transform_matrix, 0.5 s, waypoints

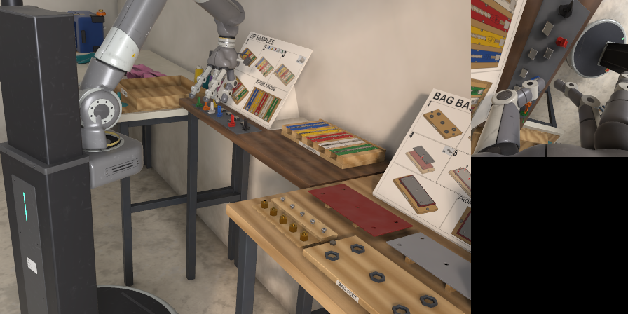R 592 21 933, -10 -1 -99, -99 -9 10, 16, tips 0 -21 176, 30 124 157, 0 18 178, -30 125 157. Camera -727 -1152 1406, 72 59 -37, 65 -76 5
matrix: 0.089 -0.991 -0.101 0.592 -0.996 -0.089 -0.009 0.021 0.000 0.102 -0.995 0.933; gripper: 0.016; thumb: 0.000 -0.021 0.176; index: 0.030 0.124 0.157; middle: 0.000 0.018 0.178; ring: -0.030 0.125 0.157

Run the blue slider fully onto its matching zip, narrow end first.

matrix: 0.143 -0.984 -0.103 0.616 -0.990 -0.142 -0.015 0.049 0.000 0.104 -0.995 0.934; gripper: 0.017; ring: -0.030 0.125 0.156
